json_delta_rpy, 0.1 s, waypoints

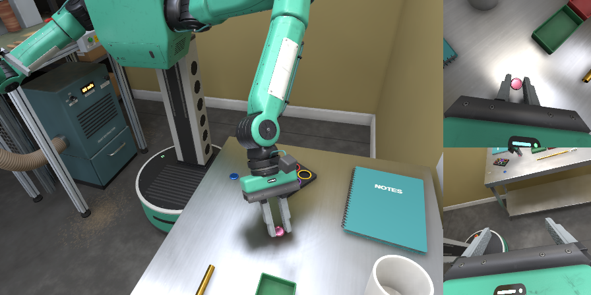R 574 -84 267, -2 77 -64, 100 0 -3, 110. L 638 666 24, 45 34 -82, 61 -80 0, 24. Camera 1021 745 542, -71 -35 -61, -37 92 -10

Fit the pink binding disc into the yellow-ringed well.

{"right": {"position": {"x": -0.9, "y": -0.2, "z": 0.1}, "rotation": {"roll": 0.1, "pitch": -0.1, "yaw": 0.0}}, "left": {"position": {"x": -53.4, "y": 6.9, "z": 34.3}, "rotation": {"roll": 0.3, "pitch": 0.0, "yaw": -0.5}, "grip": 0.00}}
